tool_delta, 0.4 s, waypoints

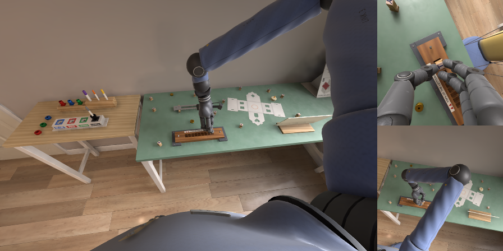R 120 618 475, 24 95 -22, -40 -11 -91, 3, tips 0 -15 176, 15 15 179, -15 5 176. Base. Camera 1484, 0 78 62, 100 0 0

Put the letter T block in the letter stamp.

R500499503500500500497t500506498i500490496m500500500 B500500500
